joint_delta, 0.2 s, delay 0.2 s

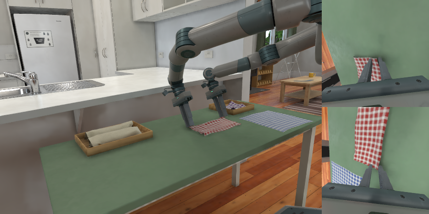R joints 65 -7 -84 36 87 -94 -47, 592 52 24, -45 1 -89, 89 0 -45, 23. L joints 78 29 -115 60 110 -81 -64, 595 305 24, -46 0 -89, 89 -1 -46, 23. Torso joints 739. Base. Camera -260 1013 413, 82 -51 -25, -54 -84 -5

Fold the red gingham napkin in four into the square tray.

R515534498590481516555500 L532524492559480540533500 B500500500
